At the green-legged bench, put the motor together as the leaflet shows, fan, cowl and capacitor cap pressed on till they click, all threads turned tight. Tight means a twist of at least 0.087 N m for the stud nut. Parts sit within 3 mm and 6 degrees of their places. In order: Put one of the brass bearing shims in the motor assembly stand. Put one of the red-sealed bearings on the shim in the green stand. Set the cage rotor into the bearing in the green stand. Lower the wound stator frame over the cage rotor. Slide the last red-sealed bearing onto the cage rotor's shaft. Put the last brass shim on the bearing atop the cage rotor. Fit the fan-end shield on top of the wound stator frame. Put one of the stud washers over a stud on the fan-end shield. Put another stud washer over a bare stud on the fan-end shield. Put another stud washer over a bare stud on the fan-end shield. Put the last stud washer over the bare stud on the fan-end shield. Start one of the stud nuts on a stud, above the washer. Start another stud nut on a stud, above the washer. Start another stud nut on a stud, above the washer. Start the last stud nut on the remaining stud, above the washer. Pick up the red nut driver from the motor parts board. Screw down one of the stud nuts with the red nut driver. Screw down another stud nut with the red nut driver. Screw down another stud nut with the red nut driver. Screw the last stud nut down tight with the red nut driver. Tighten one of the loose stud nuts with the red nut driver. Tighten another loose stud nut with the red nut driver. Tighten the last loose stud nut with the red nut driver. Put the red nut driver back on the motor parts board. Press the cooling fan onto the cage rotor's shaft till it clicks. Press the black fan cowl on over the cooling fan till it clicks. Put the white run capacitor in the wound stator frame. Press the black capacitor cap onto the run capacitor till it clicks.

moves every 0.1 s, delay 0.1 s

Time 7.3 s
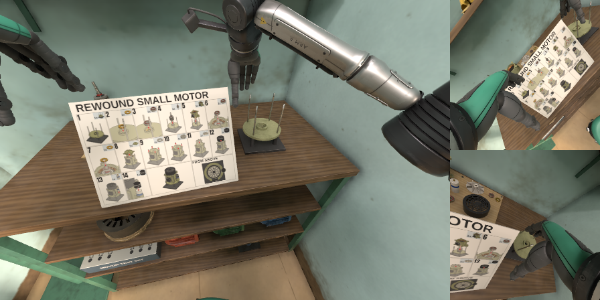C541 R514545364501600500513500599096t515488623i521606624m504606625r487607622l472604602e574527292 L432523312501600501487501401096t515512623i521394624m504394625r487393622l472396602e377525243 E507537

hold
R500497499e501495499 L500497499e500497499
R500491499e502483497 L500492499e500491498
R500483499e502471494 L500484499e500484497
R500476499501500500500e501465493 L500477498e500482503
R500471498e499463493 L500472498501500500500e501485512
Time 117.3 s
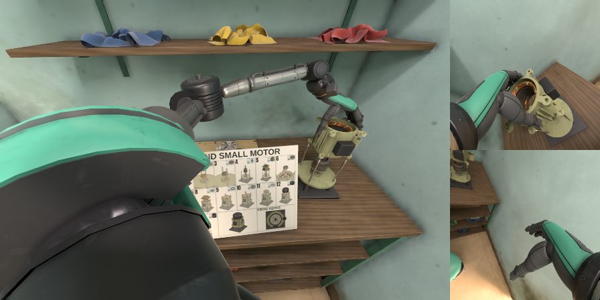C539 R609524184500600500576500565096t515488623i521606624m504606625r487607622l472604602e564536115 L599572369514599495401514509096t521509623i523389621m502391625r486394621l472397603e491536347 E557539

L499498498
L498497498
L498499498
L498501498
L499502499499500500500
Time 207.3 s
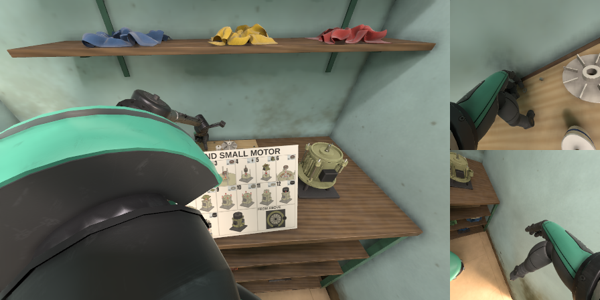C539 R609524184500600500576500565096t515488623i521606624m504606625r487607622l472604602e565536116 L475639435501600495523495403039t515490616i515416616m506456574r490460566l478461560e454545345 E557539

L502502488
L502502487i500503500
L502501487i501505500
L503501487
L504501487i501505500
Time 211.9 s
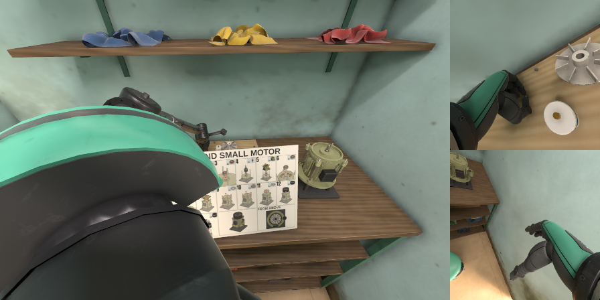C539 R609524184500600500576500565096t515488623i521606624m504606625r487607622l472604602e565536116 L476642428499600503523503403000t518464606i519442608m506457574r490460566l478461560e448543343 E557539

Lt500500498i500503498m500500498r500500498l501500498
Lt500499498m500500497r500500497
Lt500497499i500504499m500500497l501500497
Lm500500497r500500497
Lm500500497r500500497l501500497
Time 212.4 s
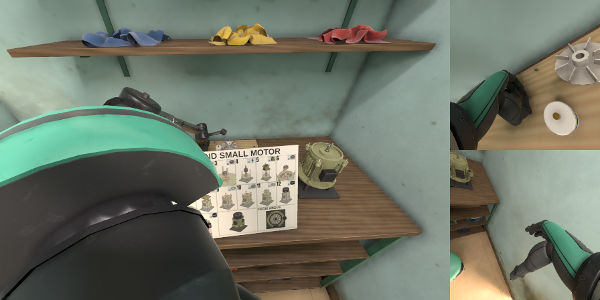C539 R609524184500600500576500565096t515488623i521606624m504606625r487607622l472604602e565536116 L476642428499600503522503403000t518465606i519443607m506456571r490460564l479461557e448543343 E557539

Lm500500497
Li501504498m500500497r500500497l500500498
L500499500m500500497r500500497l500499498
L500494500
L502487499
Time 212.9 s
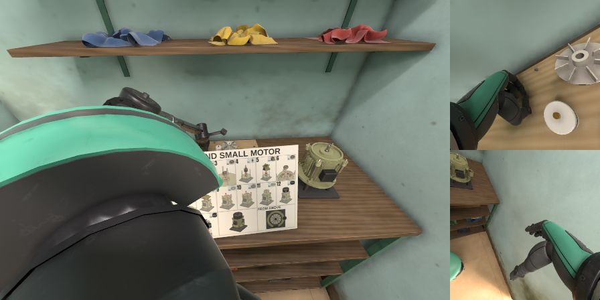C539 R609524184500600500576500565096t515488623i521606624m504606625r487607622l472604602e565536116 L476641428499600503522503403000t517465606i519443608m506456566r490460560l479460554e448543343 E557539

L505478498500501500500m500499498r500499499l500499499
L511469496500503500500
L520463492500506500500
L531461488500509500500r500499499
L539464484500512500500
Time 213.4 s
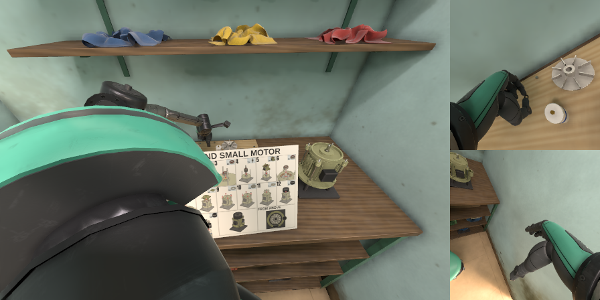C539 R609524184500600500576500565096t515488623i521606624m504606625r487607622l472604602e565536116 L480630426499600503518503402000t517465606i519443608m506455564r490459558l478459553e442538341 E557539

L545469482500513500500
L549476480500514500500
L552482479499515500500
L554485478499516499500
L553485479500516499500
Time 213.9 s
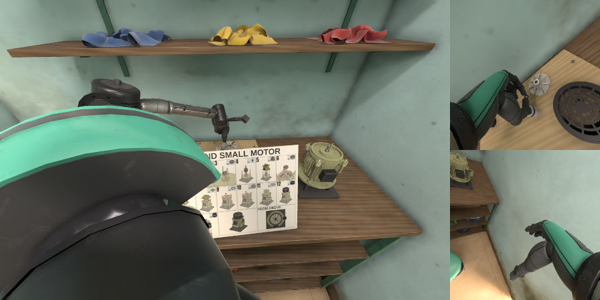C539 R609524184500600500576500565096t515488623i521606624m504606625r487607622l472604602e565535116 L506615416500600503493503400000t517465606i519443608m506455564r490459558l478459552e441536340 E557539

L553485478500516500500
L553485478500515500500
L553486478500515500500
L553485479500515499500
L553485479499516499500e524501509
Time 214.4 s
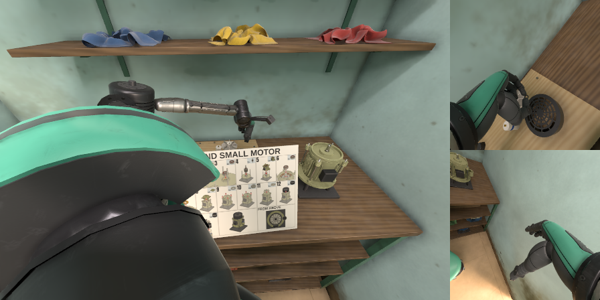C539 R609524184500600500576500565096t515488623i521606624m504606625r487607622l472604602e565536116 L530608406500600503469503405000t517465606i519443608m506455564r490459558l478459552e448538344 E557539

L553485478499516500500
L553485479500515500500
L552486478500514500500t501496498r499499499
L552485479500512499500
L550485480500510500500
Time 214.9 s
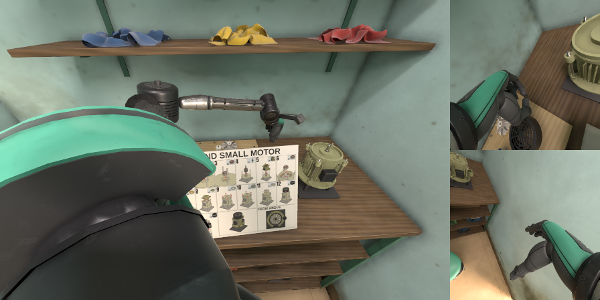C539 R609524184500600500576500565096t515488623i521606624m504606625r487607622l472604602e565536116 L560600394501600502443503418000t518465606i519443608m506455564r490458557l478459552e463539348 E557539

L546487481500508500500
L541488483500506500500t500497498i500502499m500500501r500500501
L534491486501504499500m500500502r500500502l501500501e527497500
L528492489m500501503l501501502
L520494492t500498499r500500502
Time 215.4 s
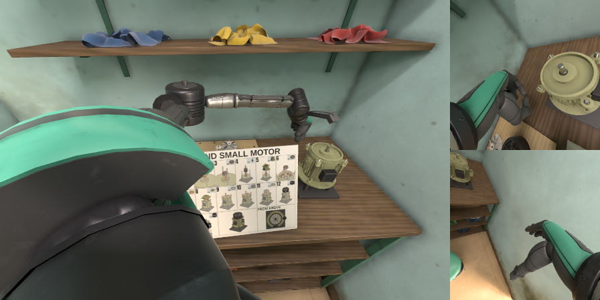C539 R609524184500600500576500565096t515488623i521606624m504606625r487607622l472604602e565536116 L580594386502600502434503425000t518464606i519443608m506455565r490458558l478459553e479540349 E557539

L515496493500500500500
L510498496
L507498497
hold
L501499500
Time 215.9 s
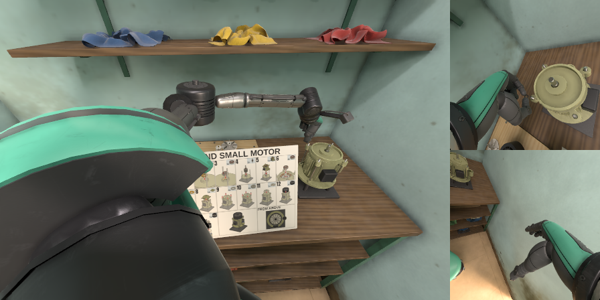C539 R609524184500600500576500565096t515488623i521606624m504606625r487607622l472604602e564536116 L588593383502600502434503425000t518464606i518443608m506456567r490458560l479460554e486539348 E557539

hold
hold
L501503498
L502506496
L502507496
L502505498
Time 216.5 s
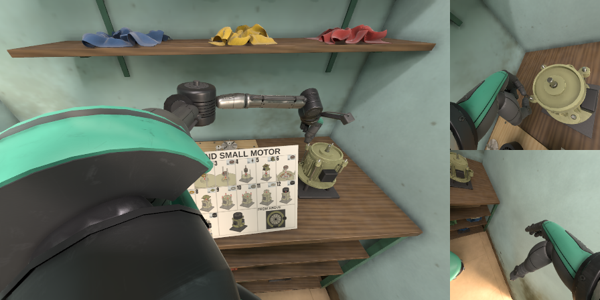C539 R609524184500600500576500565096t515488623i521606624m504606625r487607622l472604602e565536116 L588594383502600502434503425000t518464606i518443608m506456567r490458560l479460554e487540348 E557539

L501504500
L500503501
L499502502
L499502502
hold
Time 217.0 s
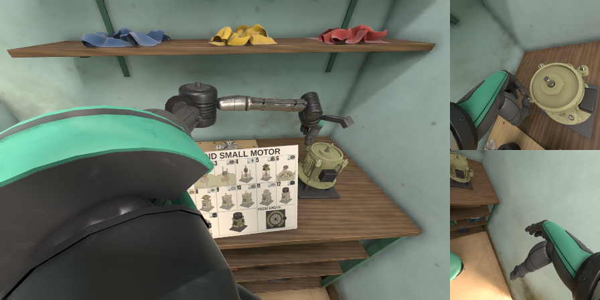C539 R609524184500600500576500565096t515488623i521606624m504606625r487607622l472604602e565536116 L589596382502600502434503425000t518464606i518443608m506456567r490458560l479460554e487541348 E557539

L500502501
L500502502
hold
L500501501
L500501501
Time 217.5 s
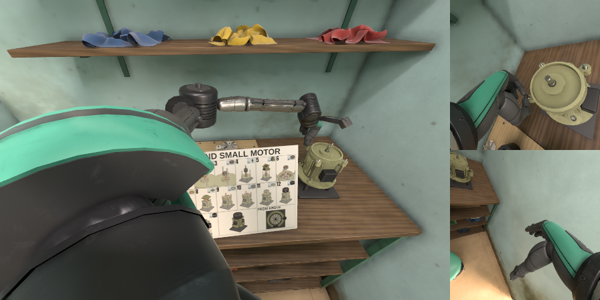C539 R609524184500600500576500565096t515488623i521606624m504606625r487607622l472604602e565536116 L589597383502600503434503425000t518464606i518443608m506456567r490458560l479460554e487541348 E557539

L500502501
L500502500
L500503500
L500504499
L500504499
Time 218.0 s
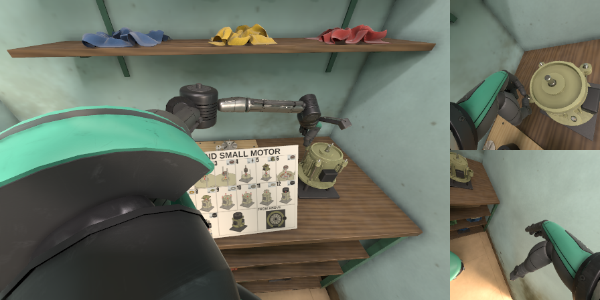C539 R609524184500600500576500565096t515488623i521606624m504606625r487607622l472604602e565536116 L589598383502600502434503425000t518464606i518443608m506456567r490458560l479460554e488541348 E557539

L500503499
hold
L500501500
hold
hold
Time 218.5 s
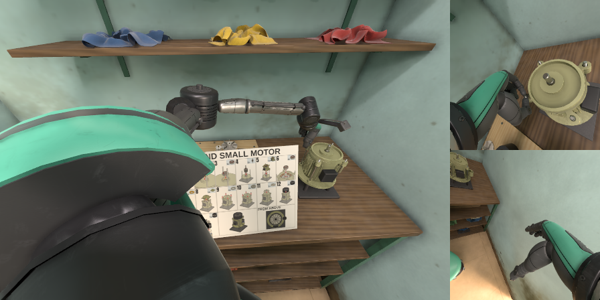C539 R609524184500600500576500565096t515488623i521606624m504606625r487607622l472604602e565536116 L589599383502600502434503425000t518464606i518443608m506456567r490458560l479460554e488542348 E557539

hold
Lt500499500i500501500
Lt499500500i500501500
Lt500501500i500499500
Lt500502500i500498500
Lt501503500i500497500
